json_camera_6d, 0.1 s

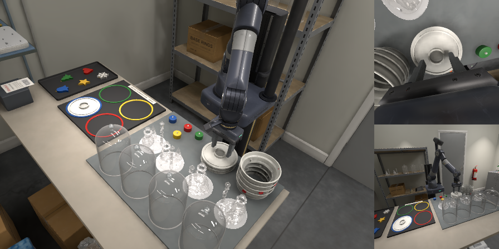R 128 91 973, -9 75 65, -73 -50 48, 60. Base. Camera 763, 8 -75 -65
{"arm": {"position": [0.128, 0.091, 0.973], "rotation": [-0.682, 0.432, -0.590, -0.726, -0.495, 0.476], "gripper": 0.060}, "base": [0.000, 0.000, 0.000]}

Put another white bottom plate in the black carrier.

{"arm": {"position": [0.128, 0.094, 0.977], "rotation": [-0.682, 0.432, -0.590, -0.726, -0.496, 0.476], "gripper": 0.060}, "base": [0.000, 0.000, 0.000]}
